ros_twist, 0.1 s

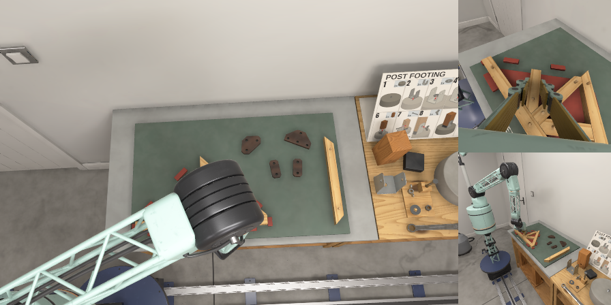R 407 -410 62, 46 46 -76, 70 -71 0, 30. Base. Camera 131 -610 1408, 33 2 -94, -6 -100 -4

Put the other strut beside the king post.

twist: {linear: {x: 0.009, y: 0.000, z: -0.012}, angular: {x: 0.00, y: 0.00, z: 0.00}}
gripper: {position: 0.018}
cmd_vel: {linear: {x: 0.000, y: 0.000}, angular: {z: 0.00}}
